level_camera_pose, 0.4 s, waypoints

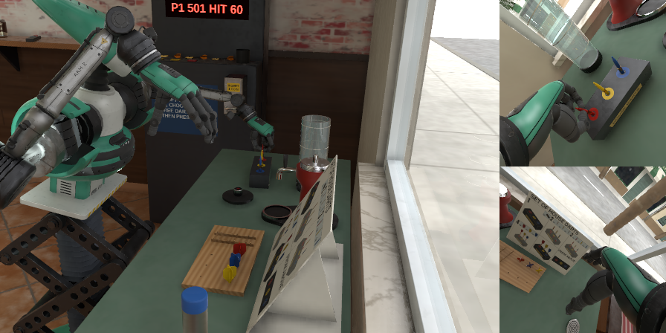R -125 263 857, 0 100 0, 99 0 -16, 96, tips 15 -12 123, 21 106 124, 4 106 125, -13 107 122, -28 104 102. L 69 589 1678, 9 99 6, -88 5 46, 0, tips 18 -36 106, 19 -53 107, 7 -45 63, -10 -43 56, -22 -42 51. Base. Camera 669, 1 36 93, 100 -2 0
R469566464500600500599500484096t500500500i500500500m500500500r500500500l500500500 L517647670509599506412505546000t500500500i500500500m500500500r500500500l500500500 B500500500

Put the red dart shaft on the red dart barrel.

L517648669509600497468506594000t502491497i502510494m500500501
